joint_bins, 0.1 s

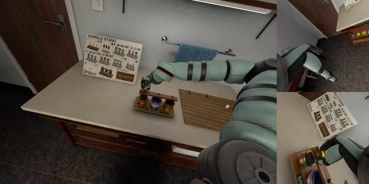R joints 104 104 -102 122 -135 61 -128, 503 -397 137, -1 -1 -100, 97 -25 0, 30, tips 13 18 105, 18 61 106, 4 61 105. L joints -25 84 80 131 134 -111 68, 336 400 306, 0 0 -100, -100 0 0, 81, tips 13 10 103, 18 -89 104, 3 -90 105. Torso joints 161. Base. Head -37 31. Camera 187 -54 522, 55 -51 -66, -58 -80 14

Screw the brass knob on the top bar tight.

127 128 128 128 127 127 128 94 128 128 128 128 128 128 128 128 128 128 128 128 128 128 128 128 255 128 128 128 128 128 128 128 128 128 128 128 128 128 128 128
